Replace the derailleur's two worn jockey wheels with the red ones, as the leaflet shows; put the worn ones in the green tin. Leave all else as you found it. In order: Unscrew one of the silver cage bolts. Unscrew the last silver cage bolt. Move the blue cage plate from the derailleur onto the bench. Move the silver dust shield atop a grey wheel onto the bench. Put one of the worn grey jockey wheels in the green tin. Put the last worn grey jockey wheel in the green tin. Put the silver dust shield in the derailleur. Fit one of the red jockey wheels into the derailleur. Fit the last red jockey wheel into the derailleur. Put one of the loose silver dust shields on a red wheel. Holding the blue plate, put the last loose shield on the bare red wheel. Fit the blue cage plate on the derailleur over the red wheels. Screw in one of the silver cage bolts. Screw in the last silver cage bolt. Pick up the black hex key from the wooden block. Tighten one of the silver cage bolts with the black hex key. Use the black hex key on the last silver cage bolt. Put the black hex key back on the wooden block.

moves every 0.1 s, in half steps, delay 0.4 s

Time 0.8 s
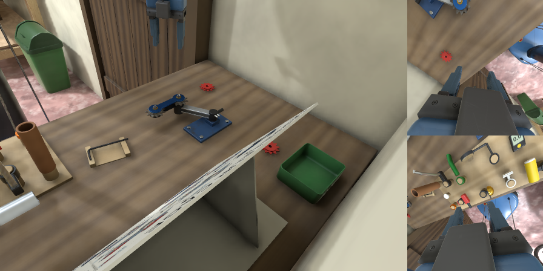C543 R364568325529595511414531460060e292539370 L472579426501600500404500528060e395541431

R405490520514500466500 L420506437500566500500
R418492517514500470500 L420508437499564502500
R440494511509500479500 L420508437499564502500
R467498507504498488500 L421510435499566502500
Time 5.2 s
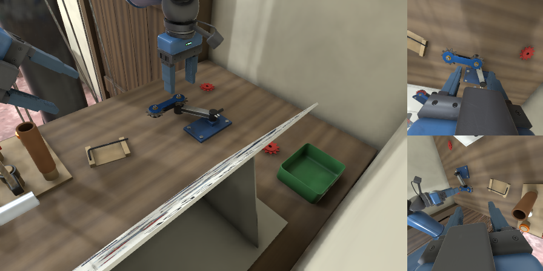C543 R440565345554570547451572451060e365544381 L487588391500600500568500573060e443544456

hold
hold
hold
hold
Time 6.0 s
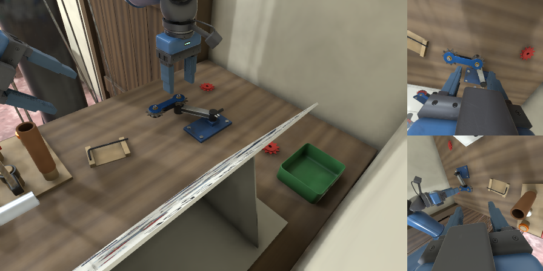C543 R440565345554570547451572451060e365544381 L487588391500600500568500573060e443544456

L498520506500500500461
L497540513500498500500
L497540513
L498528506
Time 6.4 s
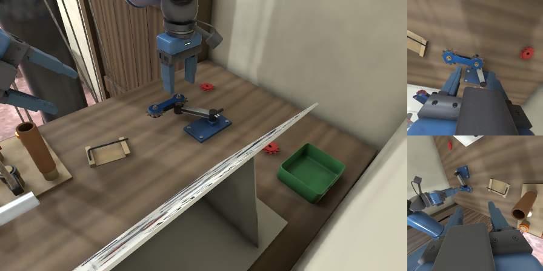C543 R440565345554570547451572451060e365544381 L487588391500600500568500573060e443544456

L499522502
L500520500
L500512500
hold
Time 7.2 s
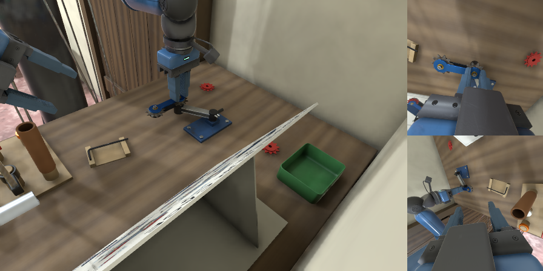C543 R440565346554570547451572451060e365544381 L487597393500600500567500574021e441544459

hold
hold
hold
hold
hold
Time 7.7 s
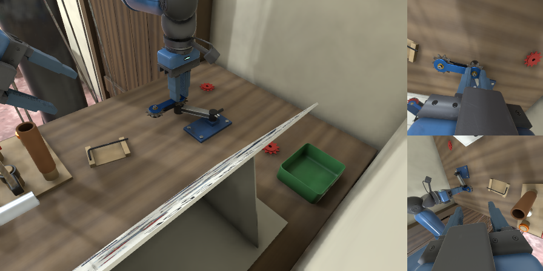C543 R440565345554570547451572451060e365544381 L487597393500600500567500574021e441544459

hold
hold
L502498501500450500500
L502498501500400500500
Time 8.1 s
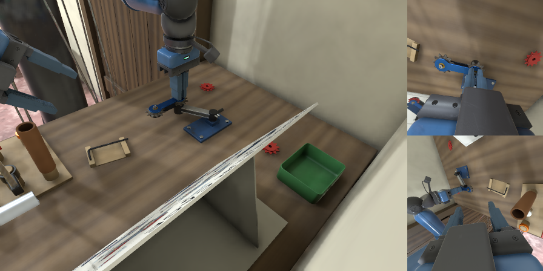C543 R440565345554570547451572451060e365544381 L487597393500600500567500574007e441544459

L502498501500386500500
L502498501500384500500
L502498501501384498500
L500498500501384498500
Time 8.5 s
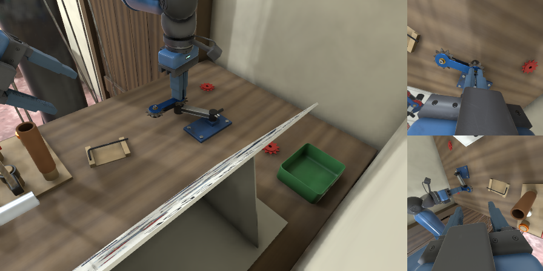C543 R440565345554570547451572451060e365544381 L487597393500600500536500593007e441544459

L500498500500384500500
L500498500500384500500
L500498500500384500500
L500498500500384500500
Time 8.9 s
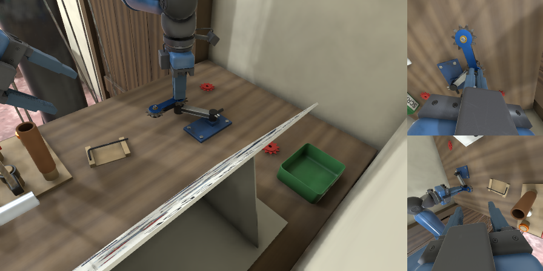C543 R440565345554570547451572451060e365544381 L487597393500600500450500587007e441544459

L501498498500384500500
L503498500500384500500
L503498500500384500500
L503498500500386500500
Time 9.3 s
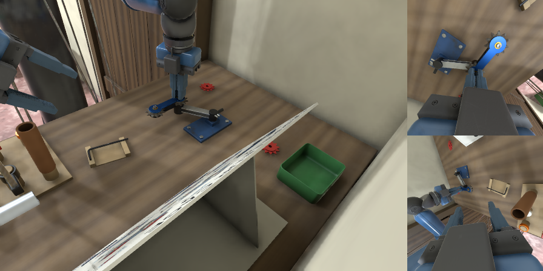C543 R440565345554570547451572451060e365544381 L486597393500600500401500515007e441544459

L503498500500384500500
L503498500500384497500
L503498500500384497500
L503498500500384500500
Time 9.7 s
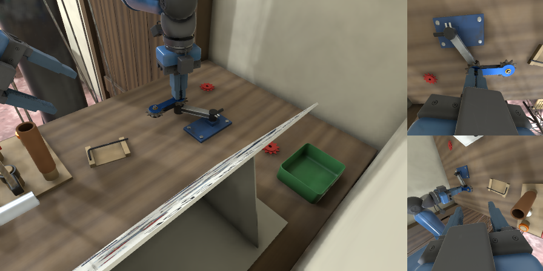C543 R440565345554570547451572451060e365544381 L486597393499600500426500433007e441544459

L504498501500384500500
L504498501501384498500
L504498501501384498500
L504498501501384498500
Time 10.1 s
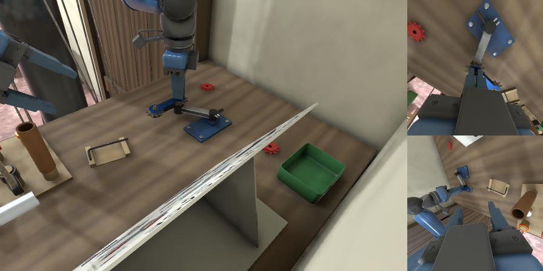C543 R440565345554570547451572451060e365544381 L486597393500600500506500400007e441544459

L503498502501384498500
L503498502500384497500
L503498502501384498500
L503498502501392498523
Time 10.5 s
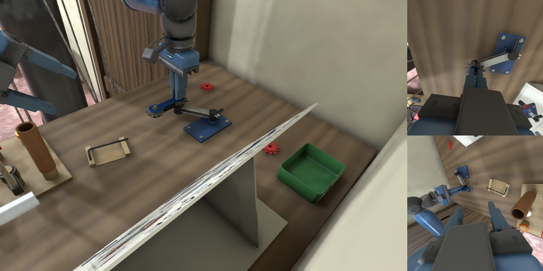C543 R440565345554570547451572451060e365544381 L486597393499600500581501442007e441544458

L503498502501430498500
L502498501500480500500
L502498501500542500500
L500500503500592500500
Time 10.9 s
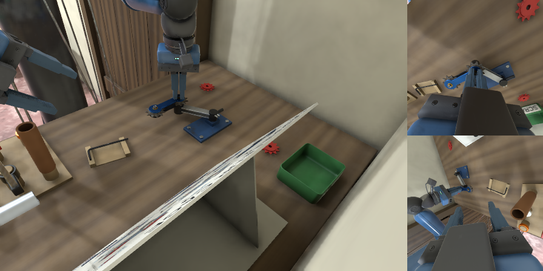C543 R440565345554570547451572451060e365544381 L486597393500600500597500524007e441544458

L499500502500612500500
L500498500500616500500
L500498500500616500500
L500500500500616500500
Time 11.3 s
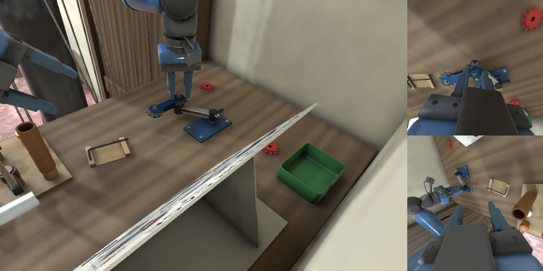C543 R440565345554570547451572451060e365544381 L487596393500600500600500500030e441544459

L500500500500616500500
L500500500500616500500
L500500500500618500500
L499500502500618500500
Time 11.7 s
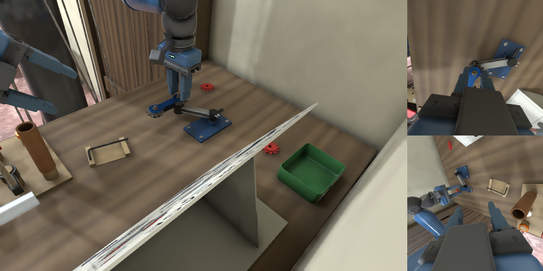C543 R440565345554570547451572451060e365544381 L487596393500600500563500422030e441544458

L499500502500616500500
L500498500500616500500
L500498500500616500500
L500500500500616500500
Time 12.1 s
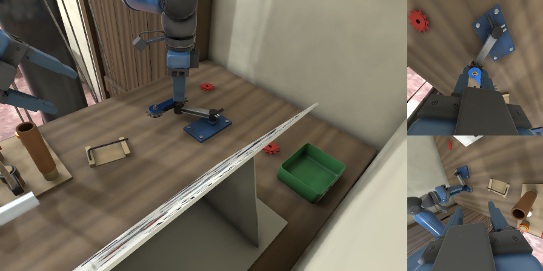C543 R440565345554570547451572451060e365544381 L487596393500600500478500402030e441544459

L500500500500616500500
L500500500500616500500
L500500500500616500500
L500500500500618500500
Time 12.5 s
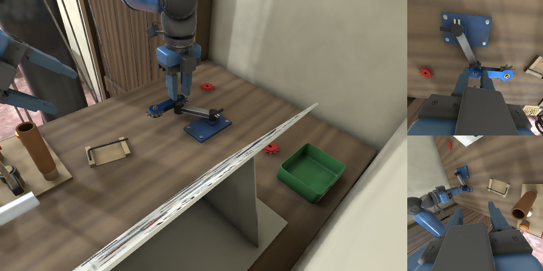C543 R440565345554570547451572451060e365544381 L487596393500600500410500456030e441544459

L500500500500618500500
L500500500500616500500
L500498500500616500500
L500498500500616500500
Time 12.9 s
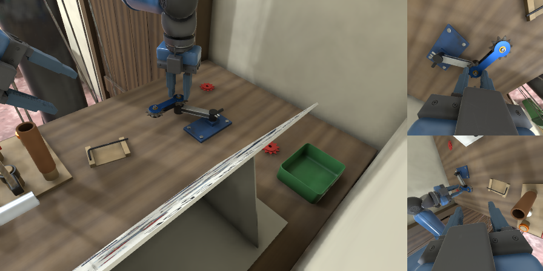C543 R440565345554570547451572451060e365544381 L487596393500600500410500543030e441544459

L500500500500616500500
L500500500500616500470
L500500500498616499500
L500500500498608499500
